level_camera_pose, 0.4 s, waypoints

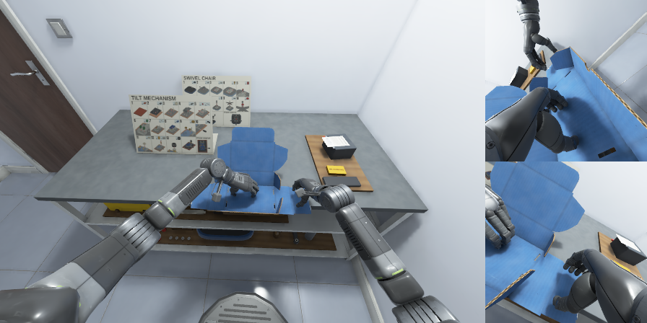R 224 636 419, -21 97 10, 2 -9 100, 57, tips 15 10 124, 21 81 125, 4 83 125, -12 83 122, -27 84 109. L 3 662 446, 2 98 18, -100 1 2, 63, tips 14 -9 124, 20 -87 125, 4 -87 125, -12 -89 121, -27 -89 109. Base. Head 4 45. Camera 1440, 0 72 70, 100 0 0
R556659355479597510502491600057t500500500i500500500m500500500r500500500l500500500 L501666362502598518400501502063t500500500i500500500m500500500r500500500l500500500 B500500500 E500500

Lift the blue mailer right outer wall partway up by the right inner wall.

R564659342492589545490454588046t500506500i500495501m500494500r500494500l500494500 L500668361500598518400500501065t501502500i500499500l500499499
